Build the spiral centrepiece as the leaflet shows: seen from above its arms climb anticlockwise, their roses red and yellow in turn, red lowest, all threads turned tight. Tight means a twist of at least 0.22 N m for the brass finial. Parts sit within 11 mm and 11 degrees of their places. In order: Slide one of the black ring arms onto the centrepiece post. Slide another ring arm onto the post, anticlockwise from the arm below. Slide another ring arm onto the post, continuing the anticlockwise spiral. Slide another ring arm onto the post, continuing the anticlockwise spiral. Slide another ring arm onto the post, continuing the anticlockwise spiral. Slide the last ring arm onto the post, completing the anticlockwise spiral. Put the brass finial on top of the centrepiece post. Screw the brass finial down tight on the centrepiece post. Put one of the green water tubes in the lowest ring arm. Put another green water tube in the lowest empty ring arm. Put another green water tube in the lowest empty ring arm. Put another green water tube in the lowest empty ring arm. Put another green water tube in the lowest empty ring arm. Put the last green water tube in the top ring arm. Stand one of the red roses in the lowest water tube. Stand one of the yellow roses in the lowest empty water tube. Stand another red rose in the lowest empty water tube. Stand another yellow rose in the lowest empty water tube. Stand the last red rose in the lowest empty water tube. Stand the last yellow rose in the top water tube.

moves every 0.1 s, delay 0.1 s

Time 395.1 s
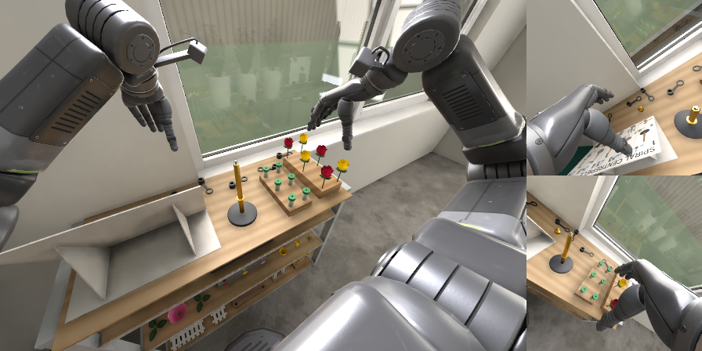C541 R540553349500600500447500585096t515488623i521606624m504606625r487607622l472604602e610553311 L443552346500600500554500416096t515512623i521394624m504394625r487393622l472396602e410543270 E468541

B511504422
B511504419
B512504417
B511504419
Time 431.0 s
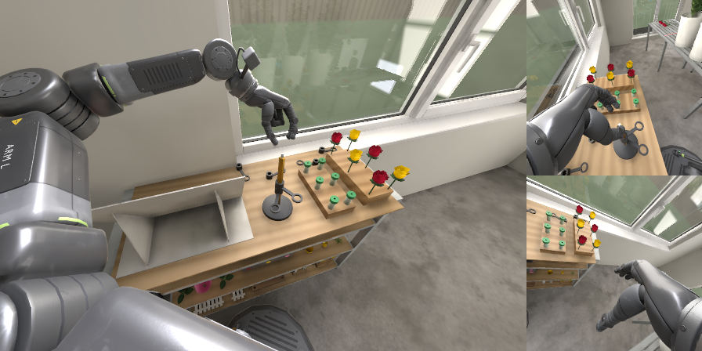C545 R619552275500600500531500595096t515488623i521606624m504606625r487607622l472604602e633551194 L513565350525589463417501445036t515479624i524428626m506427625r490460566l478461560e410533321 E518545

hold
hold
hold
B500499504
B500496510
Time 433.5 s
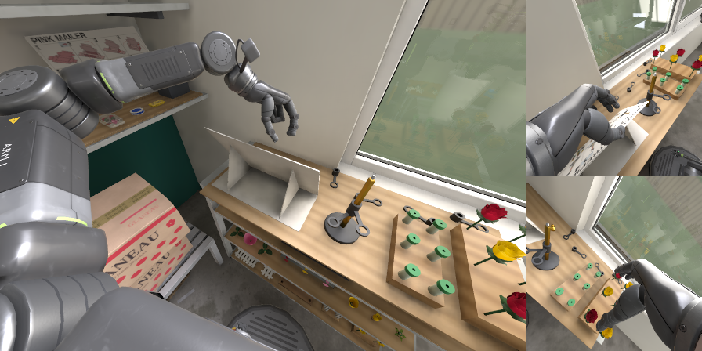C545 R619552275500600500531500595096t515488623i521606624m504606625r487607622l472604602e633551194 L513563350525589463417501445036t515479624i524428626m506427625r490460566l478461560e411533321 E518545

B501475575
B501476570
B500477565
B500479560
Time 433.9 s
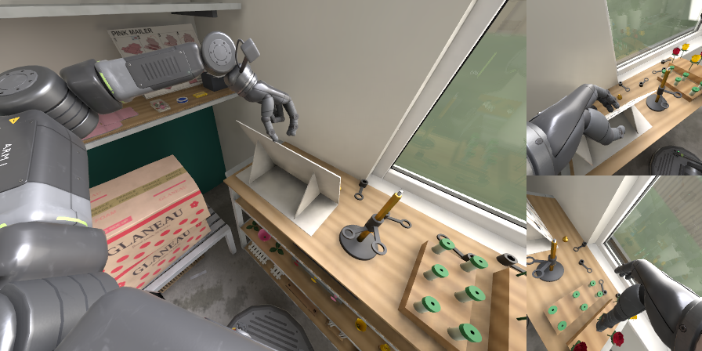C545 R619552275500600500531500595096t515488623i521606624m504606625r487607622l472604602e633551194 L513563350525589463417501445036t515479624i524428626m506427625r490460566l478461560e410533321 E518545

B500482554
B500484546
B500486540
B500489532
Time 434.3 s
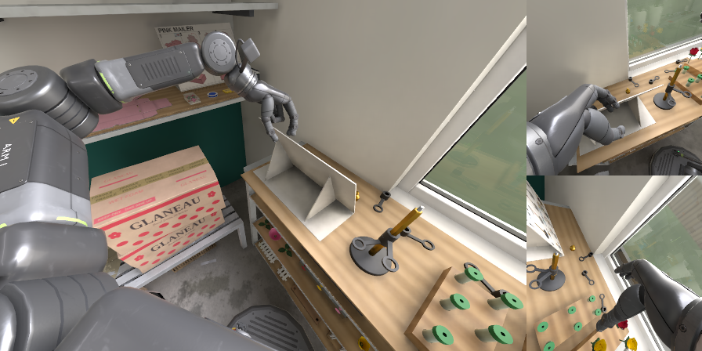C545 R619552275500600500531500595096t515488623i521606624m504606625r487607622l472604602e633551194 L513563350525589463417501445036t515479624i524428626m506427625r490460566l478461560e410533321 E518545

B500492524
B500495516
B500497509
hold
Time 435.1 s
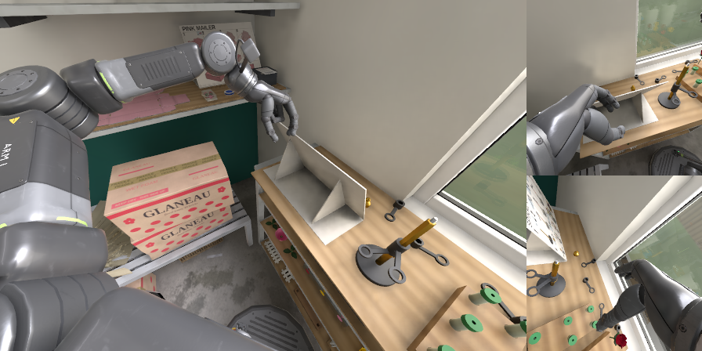C545 R619551275500600500531500595096t515488623i521606624m504606625r487607622l472604602e634551194 L513563350525589463417501445036t515479624i524428626m506427625r490460566l478461560e411533321 E518545

E480501
E451502
E416503
E385503
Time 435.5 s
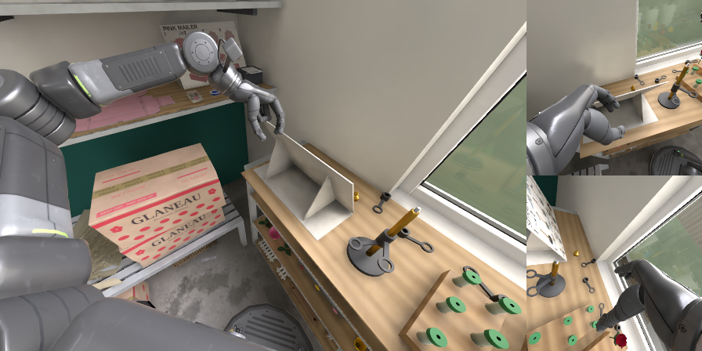C545 R613551287500600500521500598096t515488623i521606624m504606625r487607622l472604602e636551208 L500563350529589466423501436036t515479624i524428626m506427625r490460566l478461560e401533310 E512545

E366504
E362504
E374504
E400503
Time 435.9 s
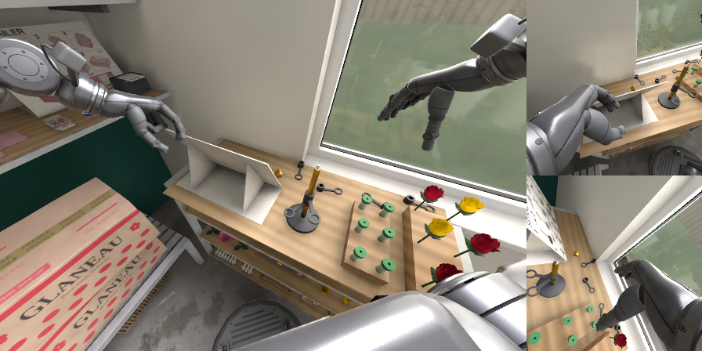C546 R568551337500600500468500595096t515488623i521606624m504606625r487607622l472604602e628551281 L438563333542589486467501406036t515479624i524428626m506427625r490460566l478461560e374532248 E481546

E436501
hold
hold
hold
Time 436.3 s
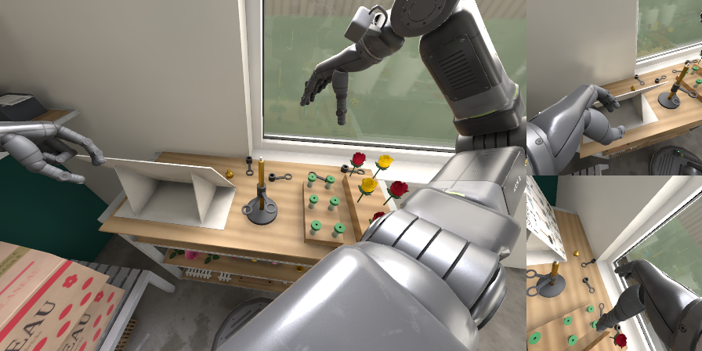C547 R535551352500600500443500582096t515488623i521606624m504606625r487607622l472604602e608551315 L411563312545589498494501400036t515479624i524428626m506427625r490460566l478461560e373532212 E465547

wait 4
Rr500499500
Ri501500500m501500500r500482501l500495503
Ri502500500r501452490l503467506
Rm502500500r502437461l507440489
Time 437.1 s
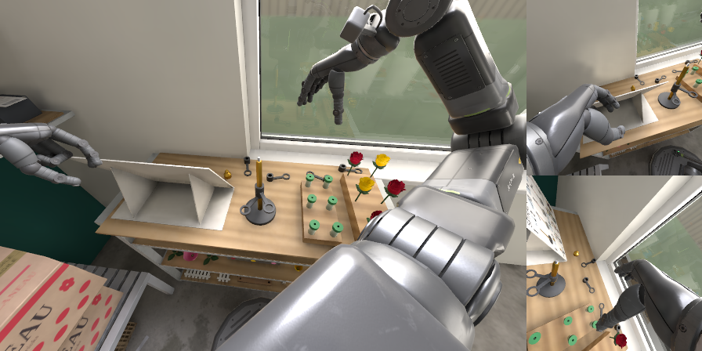C547 R534551352500600500442500582096t515488623i522605624m504606625r487596623l472601604e608551316 L411563311545589498495501400036t515479624i524428626m506427625r490460566l478461560e374532211 E465547

Ri502500500r502455449l507442460
Rr502481459l502469454
Rr501497482l501494468
Rr500499496l501501491
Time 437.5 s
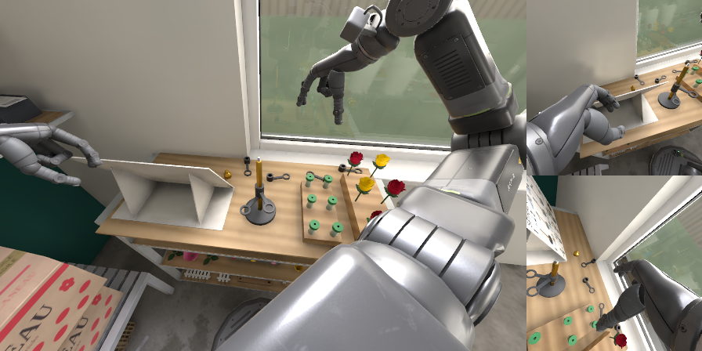C547 R534551352500600500442500582096t515488623i524605624m506606625r490540572l478538567e608551316 L411563311545589498495501400036t515479624i524428626m506427625r490460566l478461560e374532211 E465547

Rr500500495l501500496 L499499498t500503501i500497500m500498501
L498498495500500501500t500505501i500495500m500495501
Rr500500498 L497496489500501502500t500505500m500496500
Rr500500499 L494493479501501504500
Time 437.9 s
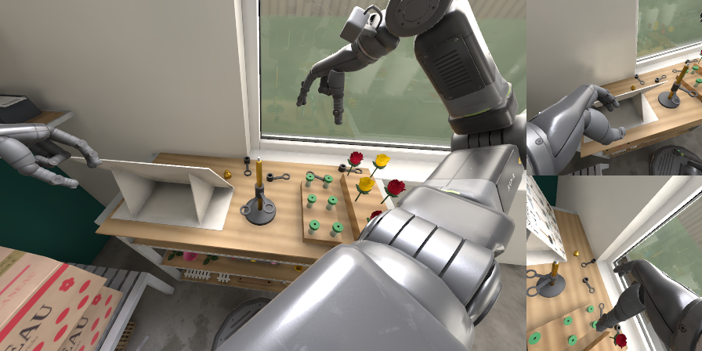C547 R534551352500600500442500581096t515488623i524605624m506606625r490540567l479539560e608551316 L410562310544590498495501400043t515482625i524424626m506424626r490460566l478461560e374532210 E465547

L491490469501502507500
L489486459501502509500
L488484452501503510500
L486483449501503511500
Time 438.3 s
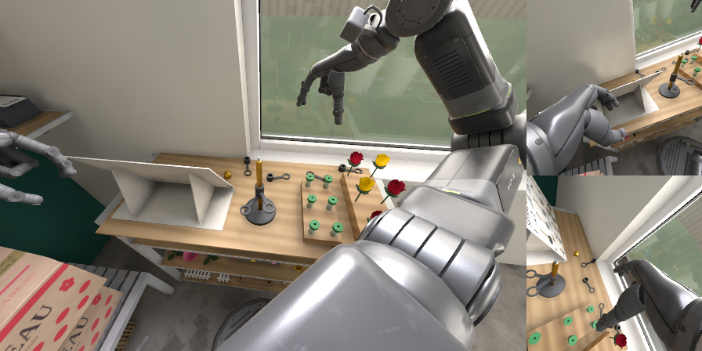C547 R534551352500600500442500581096t515488623i524605624m506606625r490540566l479539560e608551316 L407558297534594499493501400046t515484624i524423626m506423625r490460566l478461560e373532200 E465547

L486484450500503511500e504503459
L486484451500503511500e506503461
L487484451500503511500
L487485451501503511500
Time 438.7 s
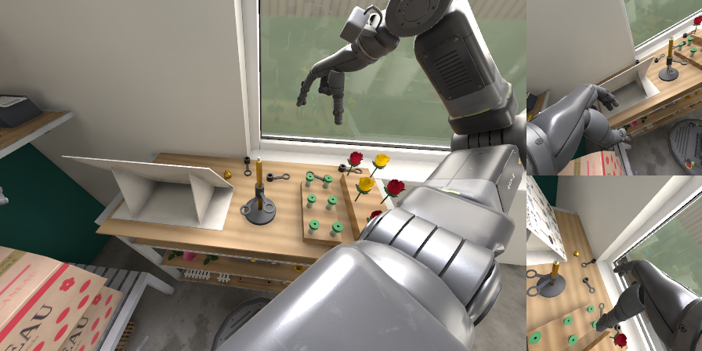C547 R534551352500600500442500581096t515488623i524605624m506606625r490540566l479539560e608551316 L400552276519598499488501401046t515484624i524423626m506423625r490460566l478461560e375533184 E465547

L486487451501503511500
L487490455500503509500
L489493461500502508500
L492498473500502506500
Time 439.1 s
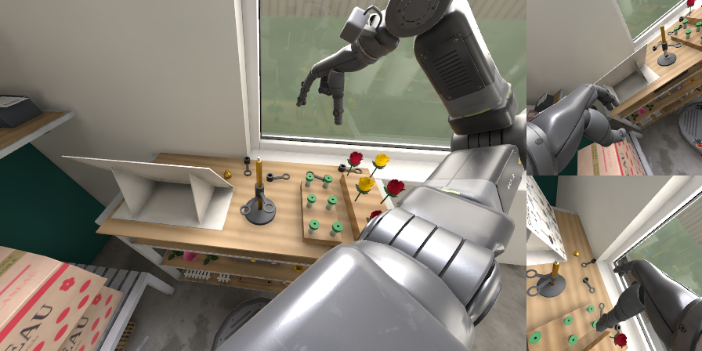C547 R534551352500600500442500581096t515488623i524605624m506606625r490540566l479539560e608551316 L395547257505600500485501401046t515484624i524423626m506423625r490460566l478461560e378539170 E465547

L495502484499501504500
L497502494
hold
hold
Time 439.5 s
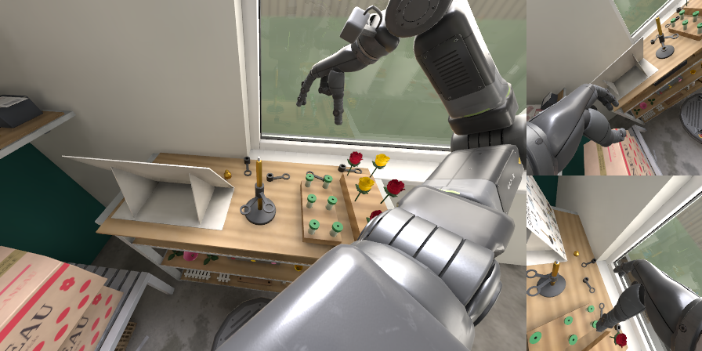C547 R534551352500600500442500582096t515488623i524605624m506606625r490540566l479539560e608551316 L393548251500600500484500401046t515484624i524423626m506423625r490460566l478461560e379543164 E465547

hold
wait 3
L499500501
L499500502
hold
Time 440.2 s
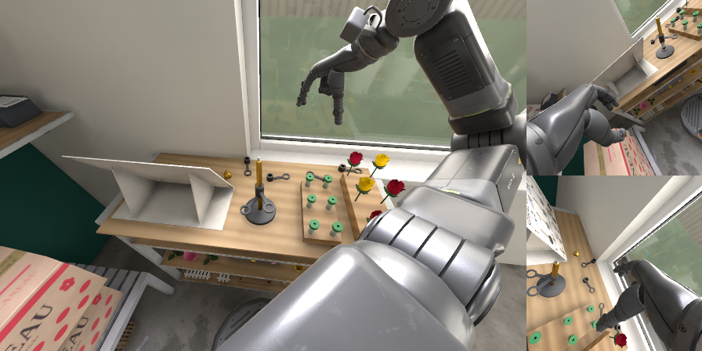C547 R534551352500600500442500581096t515488623i524605624m506606625r490540566l479539560e608551316 L393548251500600500484500401046t515484624i524423626m506423625r490460566l478461560e379543165 E465547

L500500501
hold
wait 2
R500500501499501500500
R500502503499503501500
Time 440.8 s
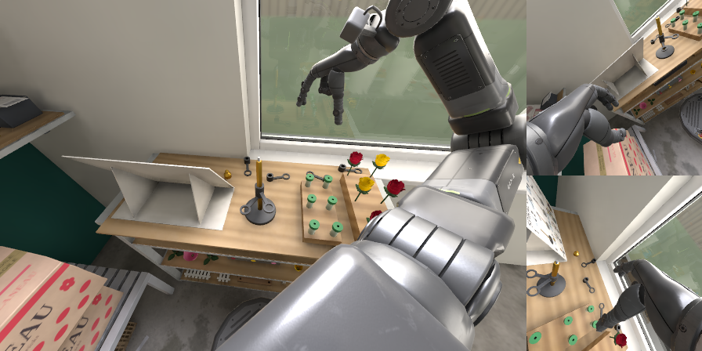C547 R534551352500600500442500582096t515488623i524605624m506606625r490540566l479539560e608551316 L393548251500600500484500401046t515484624i524423626m506423625r490460566l478461560e379543165 E465547

R501504506498505502500
R503506509497507504500
R504507511495509505500
R504509513494510506500
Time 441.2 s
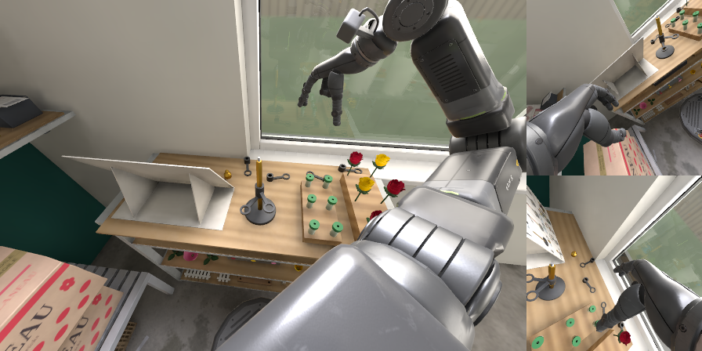C547 R535553354496600496449501586096t515488623i524605624m506606625r490540566l479539560e608552316 L393548251500600500484500401046t515484624i524423626m506423625r490460566l478461560e379543165 E465547

R504512515494512506500e500512500 Le500500499
R504515516493514507500e498515501
R503517518492516508500e497516502
R502520520490517508500e496517503
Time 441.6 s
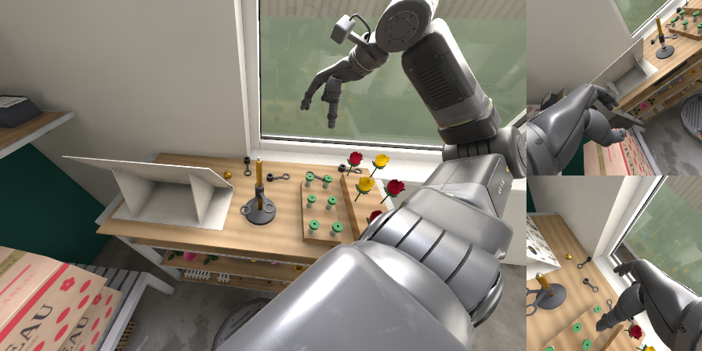C547 R536558360485598488465506593096t515488623i524605624m506606625r490540566l479539560e608557316 L393548251500600500484500401046t515484624i524423626m506423625r490460566l478461560e379543165 E465547

R501523521490518508500e496520503
R499525521490518508500e494520504
R496529521489519508500e491521506
R492530521489519508500e491520506
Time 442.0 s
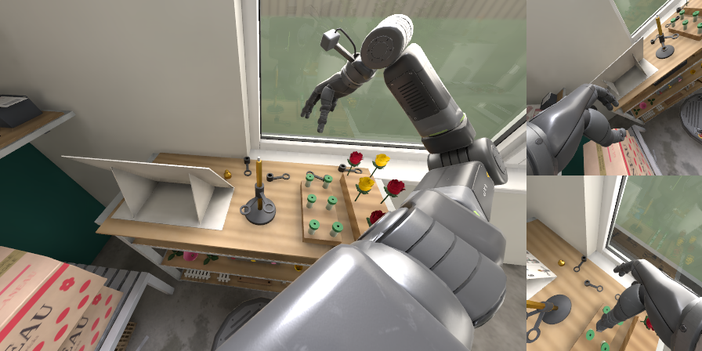C547 R536568368469593480488517598096t515488623i524605624m506606625r490540566l479539560e606565317 L393548251500600500484500401046t515484624i524423626m506423625r490460566l478461560e379543165 E465547

R488533521488519507500e487521509
R484534521488518506500e485519511
R480534520489518504500e482518513
R476535518490518503500e480518513
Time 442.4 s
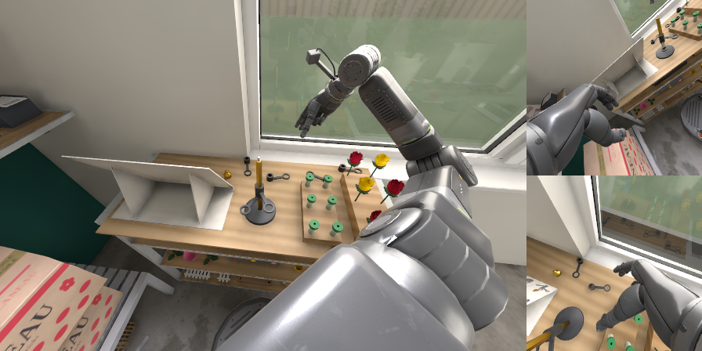C547 R530581376455585475511534594096t515488623i524605624m506606625r490540566l479539560e601573321 L393548251500600500484500401046t515484624i524423626m506423625r490460566l478461560e379543165 E465547

R472534517491517502500e477516515
R469533515492516501500e476513515
R467532514493515500500e475510516
R466528512495515499500e474507516
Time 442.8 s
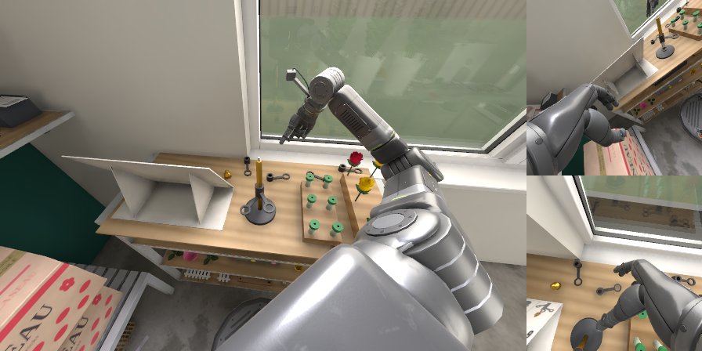C547 R519595383446581476531546583096t515488623i524605624m506606625r490540566l479539560e592579327 L393548251500600500484500401046t515484624i524423626m506423625r490460566l478461560e379543164 E465547

R465525511496514498500e472504517
R465521510498513497500e471501517
R465519510500512496500e471497517
R467515509502511495500e472495516
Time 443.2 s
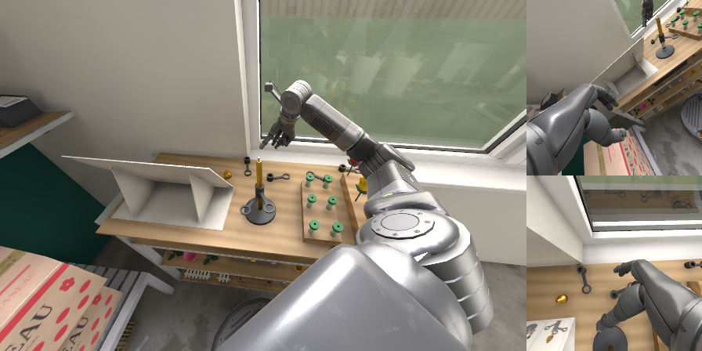C547 R504605388445582482548549573096t515488623i524605624m506606625r490540566l479539560e580581333 L393548251500600500484500401046t515484624i524423626m506423625r490460566l478461560e380543164 E465547

R470511509504511495500e472492515
R473508509505510495500e474491513
R475505509506509495500e475489512
R478502509507509495500e476489511
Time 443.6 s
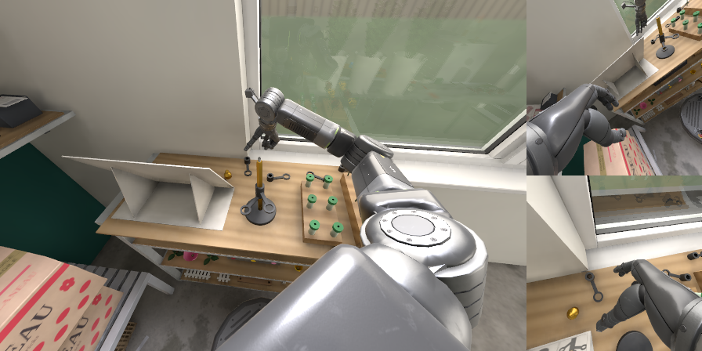C547 R492610392449586494562541567096t515488623i524605624m506606625r490540566l479539560e569578339 L393548251500600500484500401046t515484624i524423626m506423625r490460566l478461560e380543164 E465547

R481499509508508495500e479488509
R484497509508507496500e481487508
R487496508508506497500e483488507
R490495508508505497500e487489505
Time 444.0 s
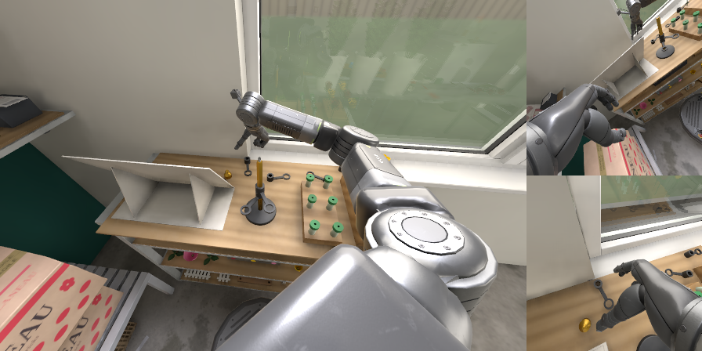C547 R485610397455589509571529564096t515488623i524605624m506606625r490540566l479539560e560573344 L393548251500600500484500401046t515484624i524423626m506423625r490460566l478461560e380543164 E465547

R491494507507504498500e488491504
R493494506506504498500e490491503
R495496505505503499500e491493503
R497496503504502499500e494495502
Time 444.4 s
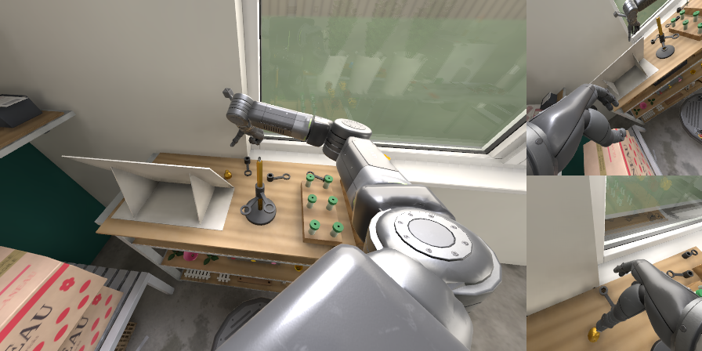C547 R481609400459589520576521562096t515488623i524605624m506606625r490540566l479539560e555569345 L393548251500600500484500401046t515484624i524423626m506423625r490460566l478461560e380543164 E465547

R499497502e497497501
hold
hold
R501500499
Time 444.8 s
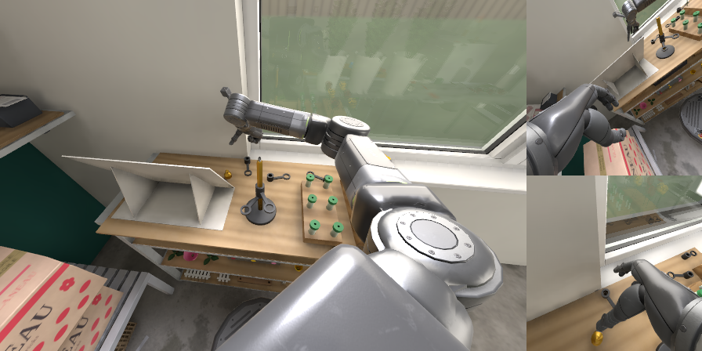C547 R480608401460589523577519561096t515488623i524605624m506606625r490540566l479539560e553568346 L393548251500600500484500401046t515484624i524423626m506423625r490460566l478461560e380543164 E465547

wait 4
R502498499
hold
hold
hold
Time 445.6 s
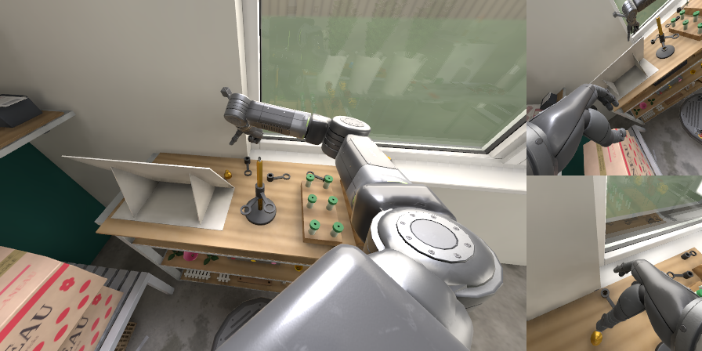C547 R481608401460589523577519561096t515488623i524605624m506606625r490540566l479539560e554568346 L393548251500600500484500401046t515484624i524423626m506423625r490460566l478461560e380543164 E465547

R501505501t500503501i500494501m500497500
R501512504t500508501i500489501m500492500
R502524507t500512501i500486501m500488500
R502533510t500511501i500488500m500488500
R502540511t500511500i500489500m500488500
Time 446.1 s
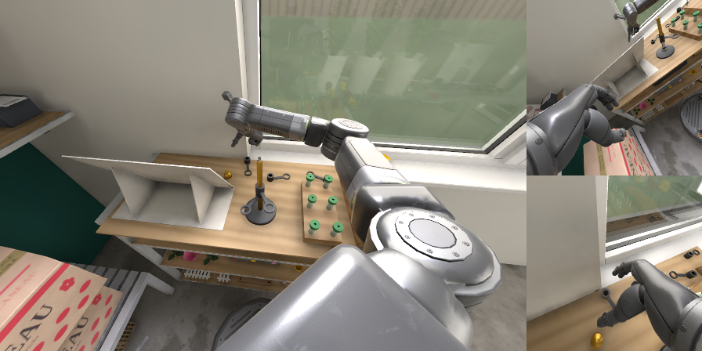C547 R481613403460589523577519561086t515495624i524594626m506599625r490540566l479539560e553570346 L393548251500600500484500401046t515484624i524423626m506423625r490460566l478461560e380543164 E465547

R502539511t500512500i500489500m500488500
R503529509t500511500i500489500m500488500
R502518505t500511500i500490500m500488500e497504499
R501508502t500510500i500495500m500495500
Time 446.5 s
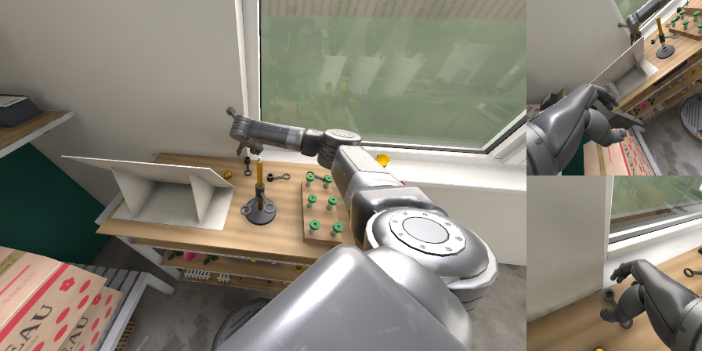C547 R481628407460589522577519561058t515509625i524580626m506584625r490540566l479539560e551576344 L393548251500600500484500401046t515484624i524423626m506423625r490460566l478461560e380543164 E465547

Rt500503500i500497500m500495500
Rt500503500m500497500
Ri500498500m500498500
Rt500509499i499495499m500496499r500501498l500500498
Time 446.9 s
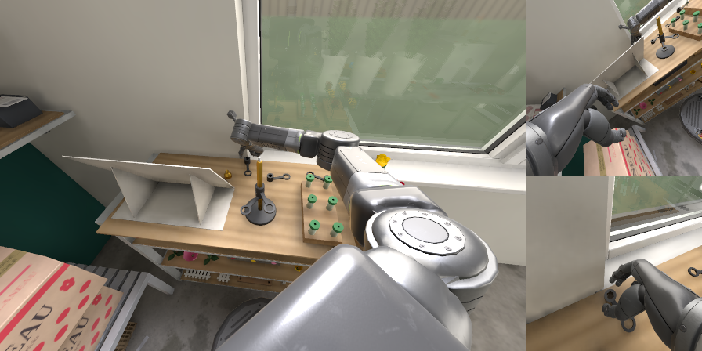C547 R481630408460589523577519561044t515516625i524575626m506576625r490540566l479539560e551576344 L393548251500600500484500401046t515484624i524423626m506423625r490460566l478461560e380543164 E465547

Rt500501500i500499500m500499500r500501500l500501500
Rt500501500i500501500l500500501
R501501500t500497500r500500501l500500501
R501506500t500499500
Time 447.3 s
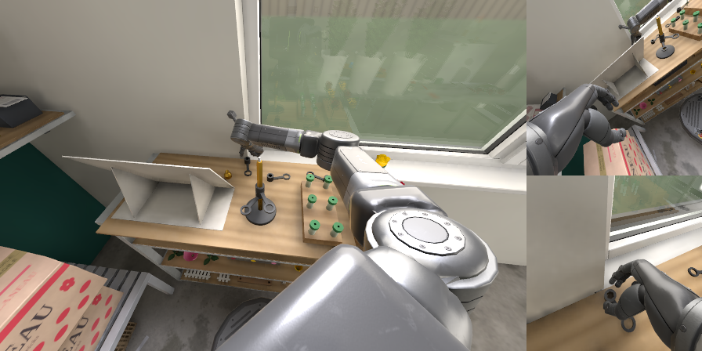C547 R481630408460589523577519561038t515520624i524573625m506574625r490541566l479539559e551576344 L393548251500600500484500401046t515484624i524423626m506423625r490460566l478461560e380543164 E465547

R501513500i500501500
R501519500
R501519500t500505500i500495500m500495500
R500516499
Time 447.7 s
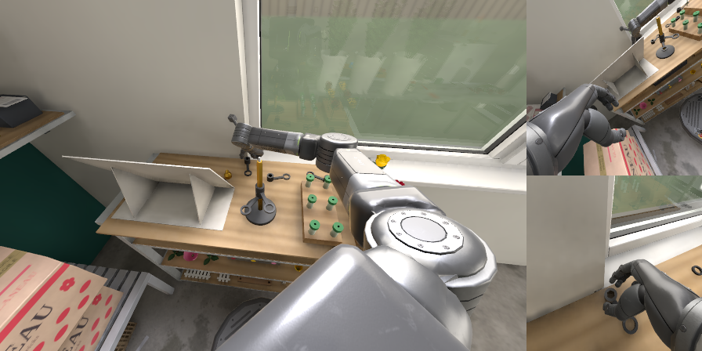C547 R482635408460589523577519561040t515519624i524574625m506574625r490540566l478539560e550578344 L393548251500600500484500401046t515484624i524423626m506423625r490460566l478461560e380543164 E465547

R500509499t500505500i500495500m500495500
Rt500504500i500495500m500495500
R501500500t500504500i500495500m500495500
Rt500504500i500495500m500495500
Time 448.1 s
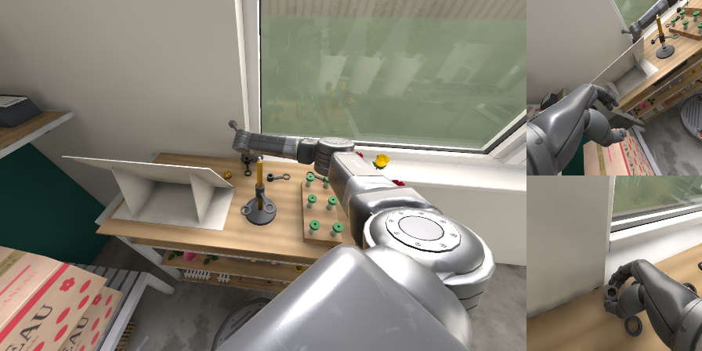C547 R481640408460589523577519561029t515525624i524568625m506568625r490540566l478539560e549581343 L393548251500600500484500401046t515484624i524423626m506423625r490460566l478461560e380543164 E465547

Rt500499500i500494500m501500500
Rt500505499i500498499m500498499
Rt501513497i499495499m500495498r500500498l500500498
Rt502521494i499493497m499491496r500500497l501500497
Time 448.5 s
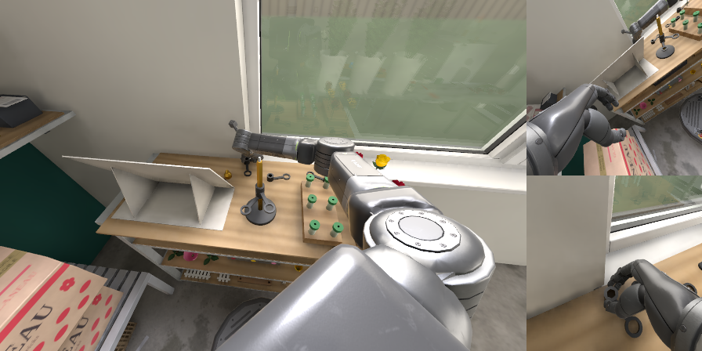C547 R481640408460589523577519561026t515524625i524564626m506566626r490540566l478539560e549581343 L393548251500600500484500401046t515484624i524423626m506423625r490460566l478461560e380543164 E465547

Rt502521494i498491497m500490496
Rt502521494i498489497m500489496r500500497l501501497
Rt501520494r500500497
Ri499489497l500500498
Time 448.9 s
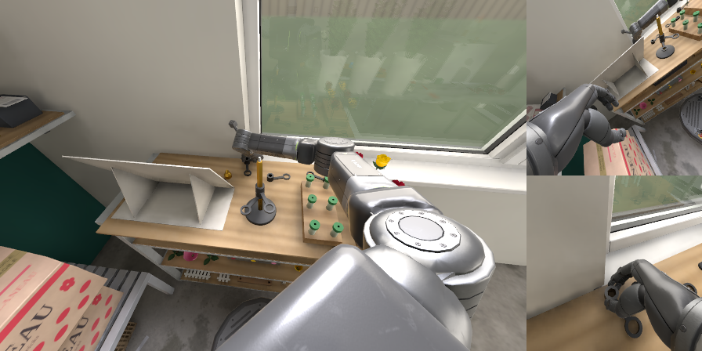C547 R481640408460589523577519561022t515528624i523565625m507565625r490540563l479539557e549581343 L393548251500600500484500401046t515484624i524423626m506423625r490460566l478461560e380543164 E465547

R501496499r500500497l500500498
R501489499
R503478498500498500500t502520494m499490496r500501497l500501498
R509467494500496500500
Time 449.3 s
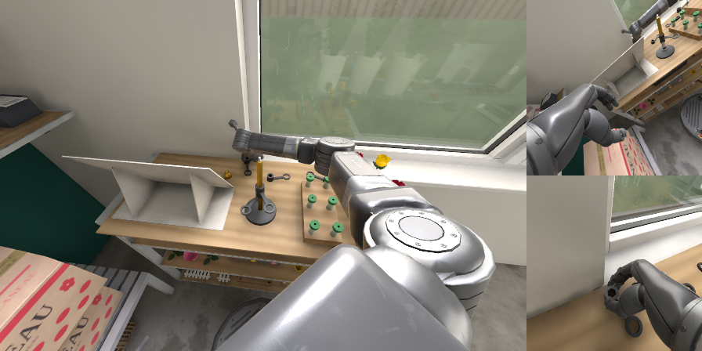C547 R482639408460589523577519561022t515527624i524564626m507565625r490540560l479540554e550580343 L393548251500600500484500401046t515484624i524423626m506423625r490460566l478461560e380543164 E465547

R517460488500492500500e533480501 L501499499
R524457483500488500500r500501498l500501498e543477498
R530458478500484500500e550477493
R534460476500482500500
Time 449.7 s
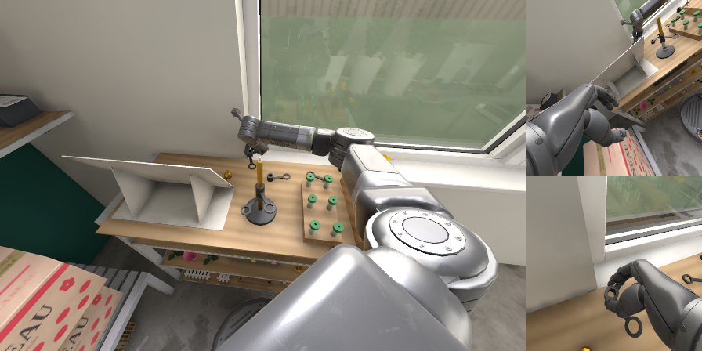C547 R487624403458589519570519569022t515527624i524564626m506565625r490541558l478541552e561573343 L393548251500600500484500401046t515484624i524423626m506423625r490460566l478461560e380543164 E465547

R535462474500481500500r499501499
R534464473499480500500
R530465472499480500500
R526466472499480500500
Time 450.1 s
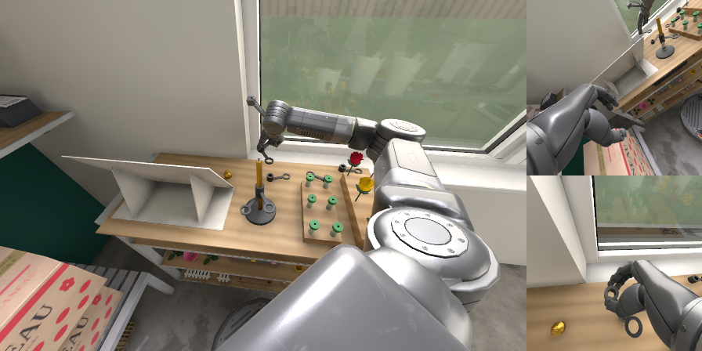C547 R500608393455589507550518585022t515527624i524564626m506565625r490542556l478542551e583564337 L393548251500600500484500401046t515484624i524423626m506423625r490460566l478461560e380543164 E465547

R520465470500479501500
R514465469500479501500
R509466467500480500500
R503465466499480500500
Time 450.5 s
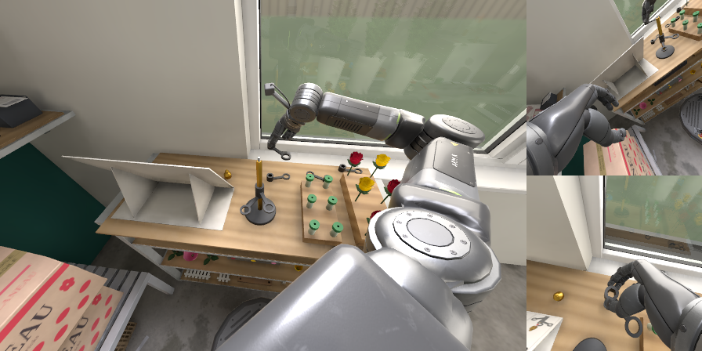C547 R509595380454589494524518595022t515527624i524564626m506565625r490542556l478542551e597557327 L393548251500600500484500401046t515484624i524423626m506423625r490460566l478461560e379543164 E465547

R497465465499480500500
R491466464499480500500
R487467463500480500500
R483467462500480500500
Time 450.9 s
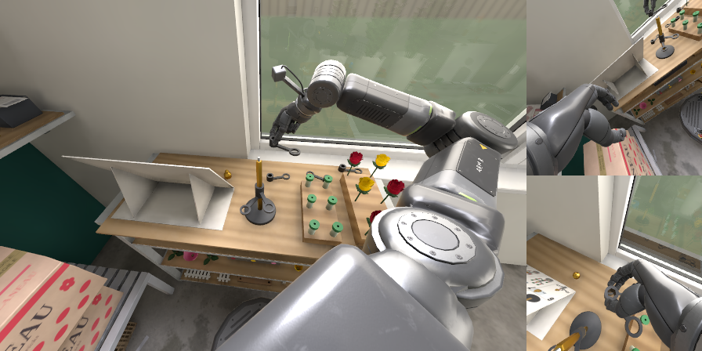C547 R509581365457589482496519598022t515527624i524564626m506565625r490542556l478542551e602554323 L393548251500600500484500401046t515484624i524423626m506423625r490460566l478461560e379543165 E465547

R481470462499481500500
R480474462499481500500
R483483466499483500500
R486494473500486500500
